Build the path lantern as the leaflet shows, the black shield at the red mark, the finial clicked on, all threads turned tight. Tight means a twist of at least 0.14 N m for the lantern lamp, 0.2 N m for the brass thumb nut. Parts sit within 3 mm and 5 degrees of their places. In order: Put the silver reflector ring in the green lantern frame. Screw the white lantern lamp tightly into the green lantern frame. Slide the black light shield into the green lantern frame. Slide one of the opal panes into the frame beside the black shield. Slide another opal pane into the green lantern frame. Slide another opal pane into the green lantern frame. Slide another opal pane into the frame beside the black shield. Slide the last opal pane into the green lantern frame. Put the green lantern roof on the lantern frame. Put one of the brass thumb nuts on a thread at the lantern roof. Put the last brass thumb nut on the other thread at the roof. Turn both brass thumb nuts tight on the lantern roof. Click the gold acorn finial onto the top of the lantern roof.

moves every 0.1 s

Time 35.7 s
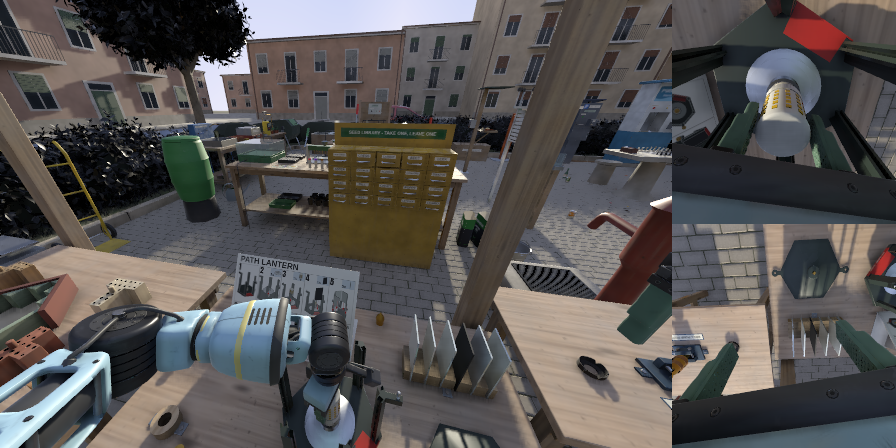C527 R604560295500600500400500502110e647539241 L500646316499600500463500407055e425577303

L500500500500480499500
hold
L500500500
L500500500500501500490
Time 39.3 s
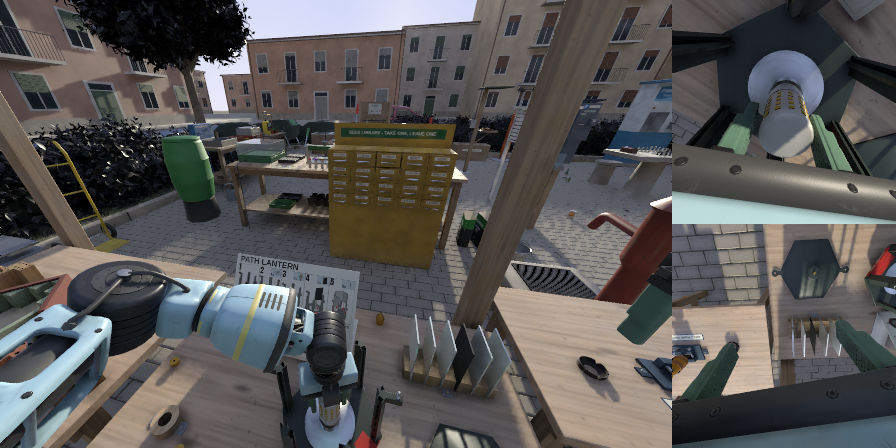C527 R604560294500600500400500502110e647539241 L500647315500600499594500534055e429561307

L501499500501444500500e497504499
L500501500501444500500
L500501500500443499500e497504499
L500500500500443499500
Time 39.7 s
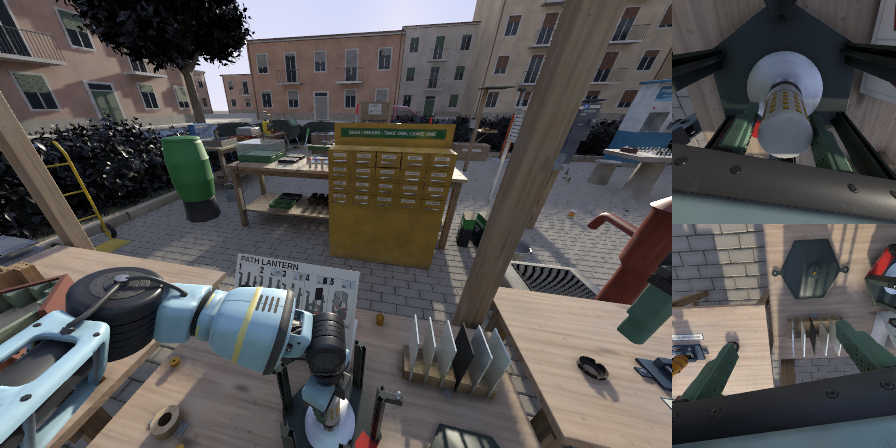C527 R604560295500600500400500502110e647539241 L500647316501600500536500593055e428563307

L500499501500444500500
L500500500500444500500
L500500500500443500500e498506498
L500500500500443500500
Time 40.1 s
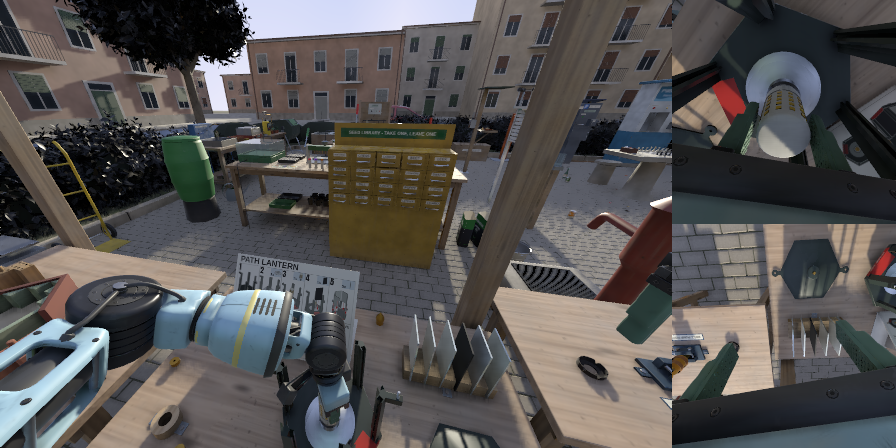C527 R604560295500600500400500502110e647539241 L500647316501600501453500589055e427566306

L500500500500444499500
L500501500500443499500e498508499
L500500500500442500500
L500500500500441500500
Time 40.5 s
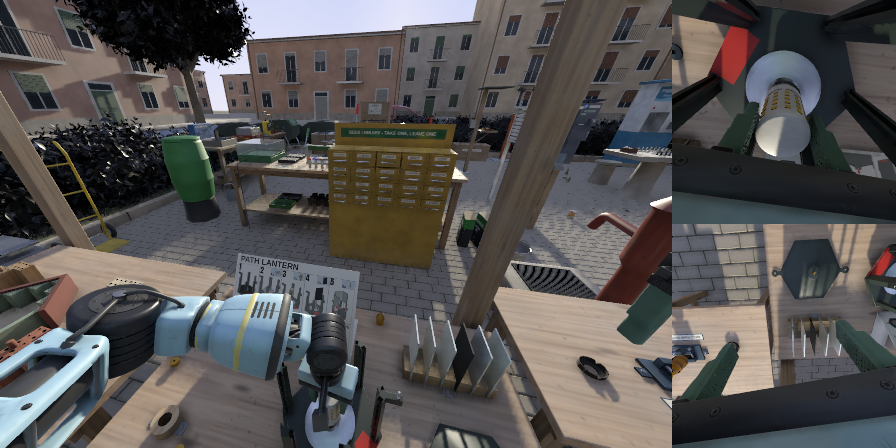C527 R604560295500600500400500502110e647539241 L500647316500600501402500522055e426570305

L499500500500441500500e499509497
L499500500500441500500
L500500500500441500500
L500501499500440500500e499510497
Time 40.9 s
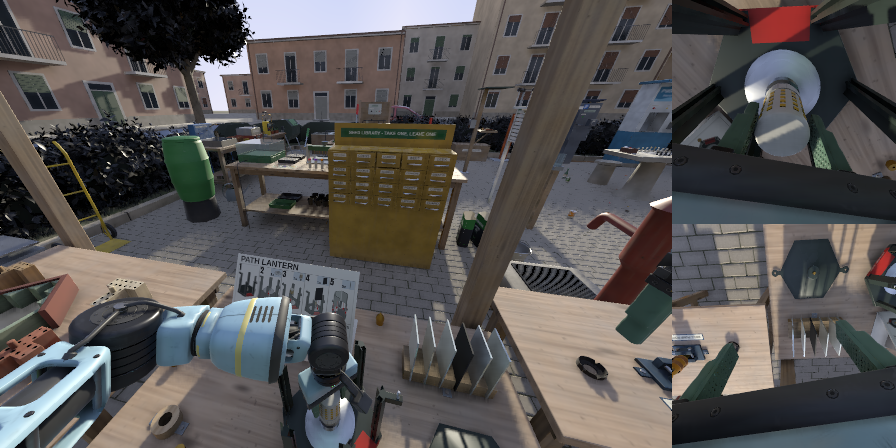C527 R604560295500600500400500502110e647539241 L500647316499600500422499437055e426575304

L500500500501440500500
L500500500501448500500
L500501500500471499500
L500500501500491499500
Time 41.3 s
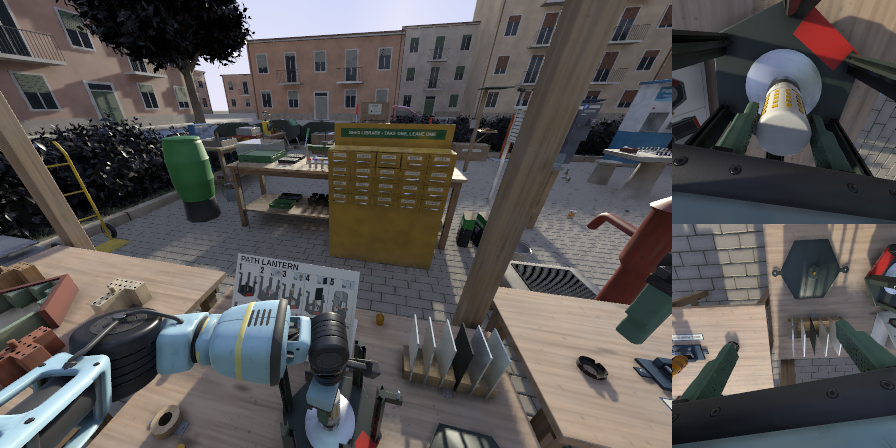C527 R604560295500600500400500502110e647539241 L500647316499600500471500404055e425579303

L500500500
hold
L501500500500507500489
L500500500500528500500e502491504
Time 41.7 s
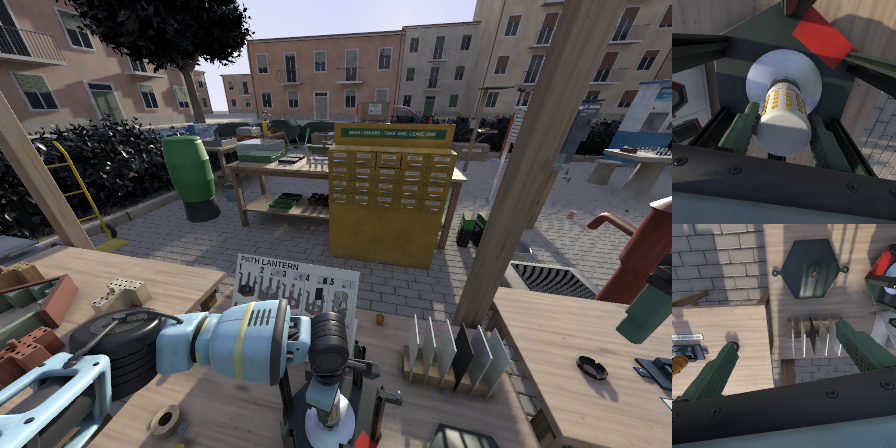C527 R604560295500600500400500502110e647539241 L500647316499600500463500407048e425579303

L500500500500546501500
L500500500500553501500
L500500499500554500500e501489503
L499500499500554500497
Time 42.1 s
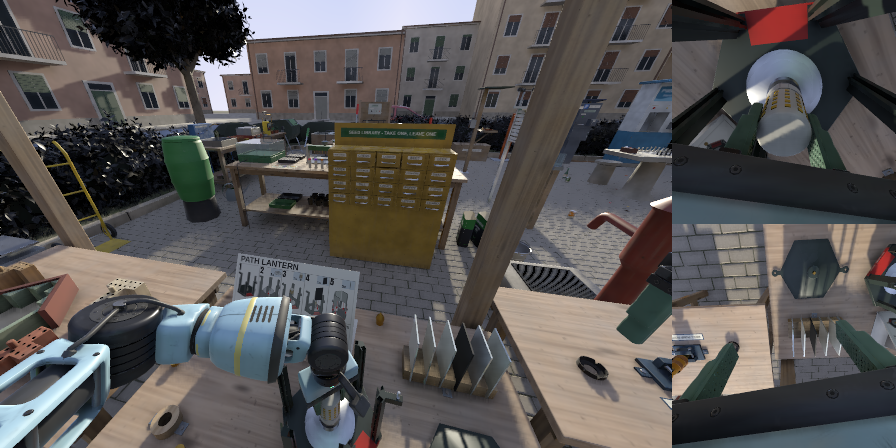C527 R604560295500600500400500502110e647539241 L500647316500600501408500462047e426574304

L499500499500554501497
L499500499500554501497e502490503
L499500499500554501500
L499500499500554501500
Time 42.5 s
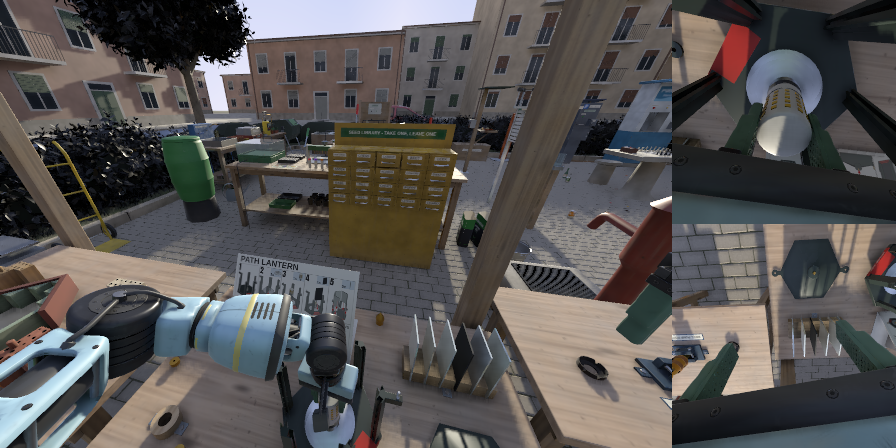C527 R604560295500600500400500502110e647539241 L500647316501600501409501541047e426570305

L499500499500554501497e502490502
L498500499500554501497
L498500499500554501497
L498500499500555501500e503491502
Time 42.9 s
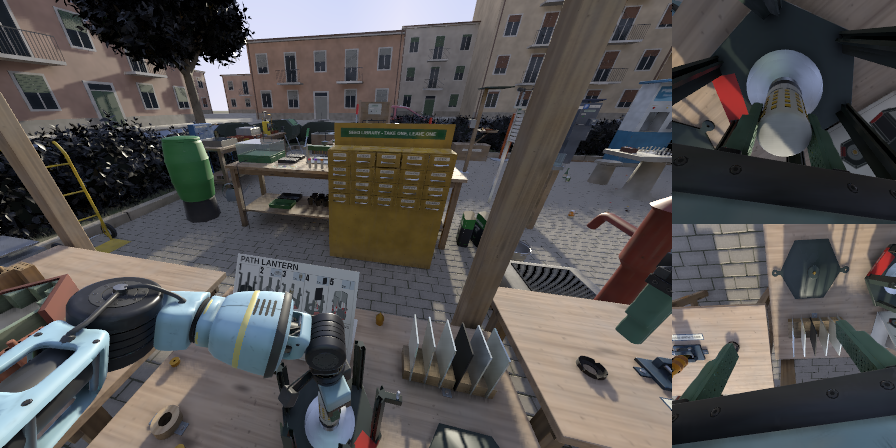C527 R604560295500600500400500502110e647539241 L500648316502600500468501595047e427567306

L498500499501554501500
L498500500501554501497
L498500500500554501500e503492502
L498500500500554501500
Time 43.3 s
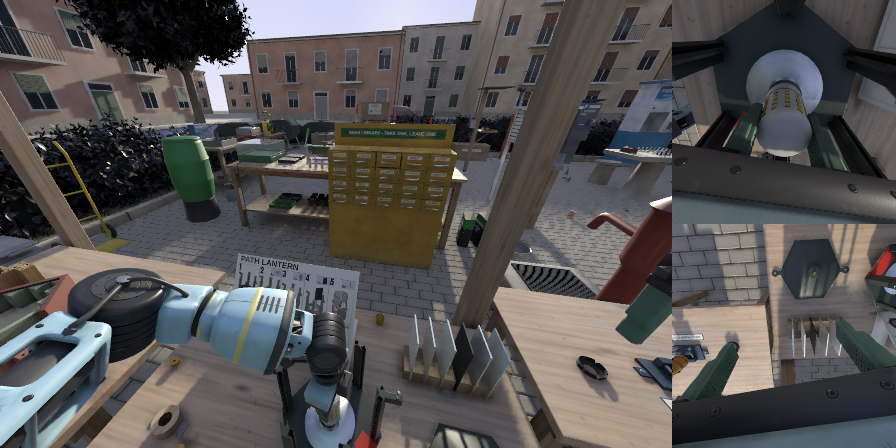C527 R604560295500600500400500502110e647539241 L501648316501600499547500588047e428563307

L498500500500554501497
L498500500500554500500e502493501
L498500500500554500497
L498500500501554501500
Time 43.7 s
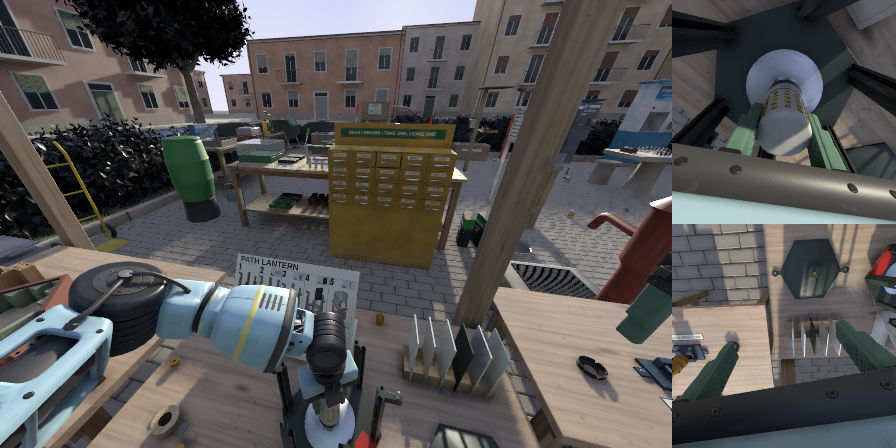C527 R604560295500600500400500502110e647539241 L500648316501600499597500525047e429561307

L498500501501554501500
L498500500500554501500e504493501
L498500500500554501497
L499500501500554501497
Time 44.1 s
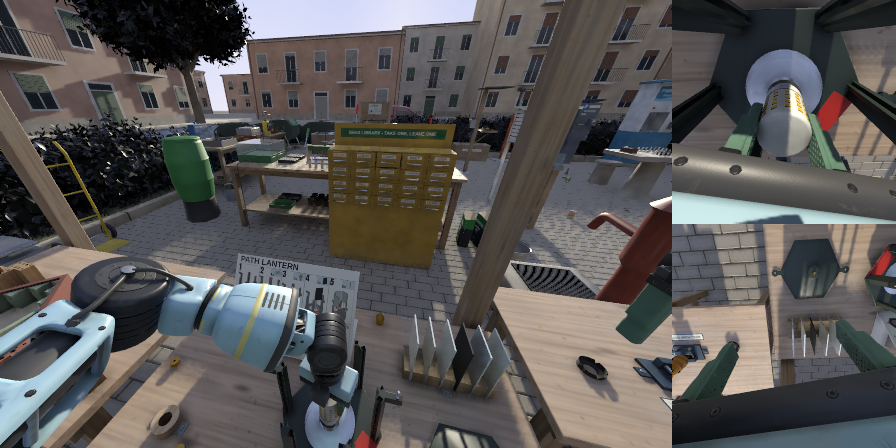C527 R604560295500600500400500502110e647539241 L500648316500600499585499447047e430559308

L499500501500554501500e504494501
L499500501500554501500
L499500500501548500497
L499499500501527500500
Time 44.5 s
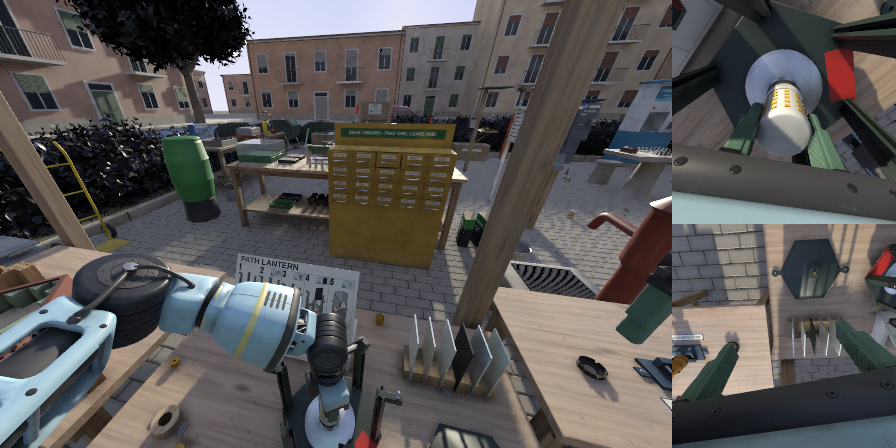C527 R604560295500600500400500502110e647539241 L500648316499600499529500404048e431558308

L500500500500491500500
L501500500499485500506
hold
hold
hold
